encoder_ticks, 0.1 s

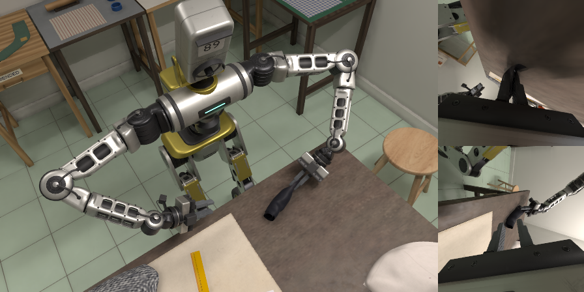R joints 98 82 -135 127 -27 34 146, 280 -148 885, 1 90 -44, -34 41 84, 26. L joints 77 71 -116 109 -34 37 101, 338 171 809, -1 -82 -57, 93 21 -31, 8. Torso joints 375. Base. Camera 832 -350 1952, -56 27 -79, 52 85 -8
3167,2986,516,3497,1736,2438,3704,26,2924,2851,731,3291,1662,2467,3195,8,375,0,0,2048

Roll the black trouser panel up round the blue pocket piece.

3133,3021,590,3501,1697,2484,3529,37,2953,2863,715,3209,1713,2556,3320,5,373,0,0,2048
